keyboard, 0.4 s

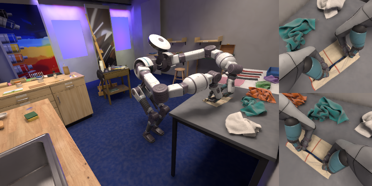R 600 571 1039, -13 76 63, 51 60 -61, 0, tips 21 49 154, 29 65 156, 6 62 154. L 715 565 1097, -37 77 53, -22 -62 75, 0, tips 20 -49 154, 30 -65 156, 6 -63 154. Base. Camera 1407, -3 41 91, 100 8 0

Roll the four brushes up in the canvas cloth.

R> d1 s3 L> d1 s3
